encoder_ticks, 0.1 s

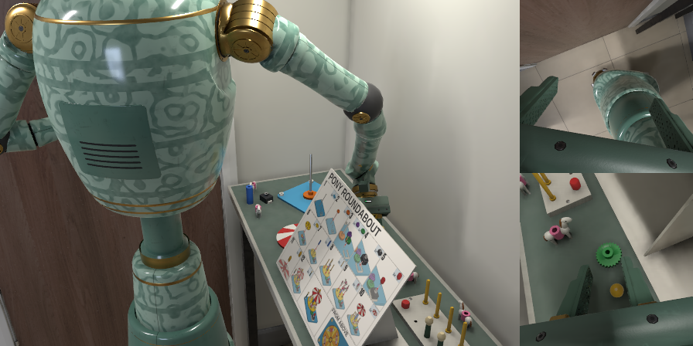R joints 34 51 -90 56 106 -94 25, 158 -508 61, -69 -19 -70, -26 96 0, 36. L joints -11 37 -37 130 46 -105 -104, 236 198 177, 21 -3 -98, -12 -99 0, 110. Torso joints 555. Base. Camera -1016 -500 866, 86 21 -46, 22 -98 -4
2430,2626,1023,2684,3252,982,2331,36,1923,2470,1630,3527,2567,850,861,110,555,0,0,2048

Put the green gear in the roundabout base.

2422,2620,1031,2654,3279,978,2325,36,1924,2470,1630,3527,2567,850,860,110,555,0,0,2048
